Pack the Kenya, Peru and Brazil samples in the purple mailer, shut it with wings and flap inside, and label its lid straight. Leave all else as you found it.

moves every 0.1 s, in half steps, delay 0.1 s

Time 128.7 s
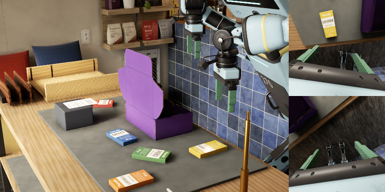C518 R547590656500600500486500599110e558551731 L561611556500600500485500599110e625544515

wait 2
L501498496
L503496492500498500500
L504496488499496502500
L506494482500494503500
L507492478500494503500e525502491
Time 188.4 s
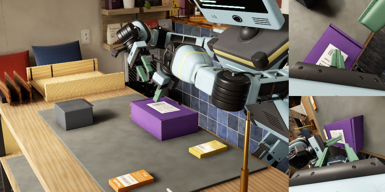C518 R500601619536564432470576557050e514584724 L507620606465589528564501577000e558585521

hold
hold
L513464480500502500540
L531430458500502500540
L551430428500500500540
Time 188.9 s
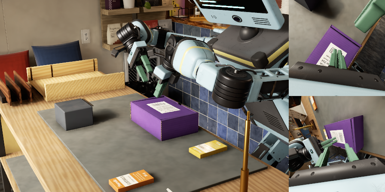C518 R500601619536564432470576557050e514584724 L510612601465589529564501576018e561582517

L564452408500500500540e564482418
L570464398500500500528e578490414
L569466402e582496422
L560470417e575496437
L547480437
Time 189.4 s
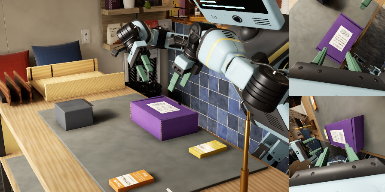C518 R501601619536564432470576557050e514584724 L528600575464589529564501577060e580579497

L524490466
hold
L500500500
hold
L500500500
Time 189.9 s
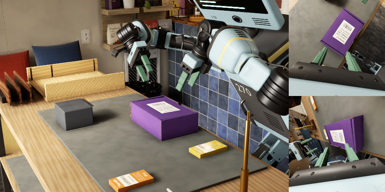C518 R500601619536564432470576557050e514584724 L530599573465589529564500577060e584579494

hold
hold
hold
hold
hold
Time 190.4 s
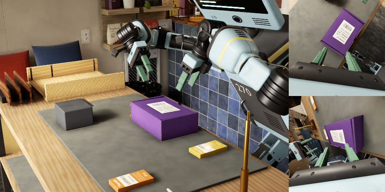C518 R500601619536564432470576557050e514584724 L530599573465589529564500577060e584579494

hold
hold
hold
hold
hold
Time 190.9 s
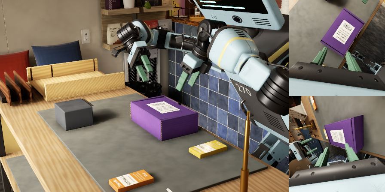C518 R500601619536564432470576557050e514584724 L530599573465589529564500577060e584579494

done
